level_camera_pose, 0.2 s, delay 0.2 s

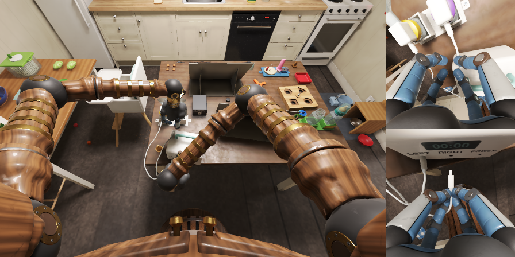R -74 891 271, 7 93 35, 54 26 -80, 0, tips 0 -7 179, 10 1 179, 0 11 180, -10 2 181. L -107 778 545, -8 99 10, 94 4 34, 27, tips 0 23 179, 23 0 179, 0 -23 179, -23 0 179. Base. Head 0 57. Camera 938, 0 84 54, 100 0 0
R481723318507593535554526420000t500500500i500500500m500500500r500500500 L473695386492599510594504534027t500500500i500500500m500500500r500500500 B500500500 E500500

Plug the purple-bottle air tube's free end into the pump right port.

Rt500526482i464499472m500461471r540498469 L468693380486599502599514508027m500500499 E499500
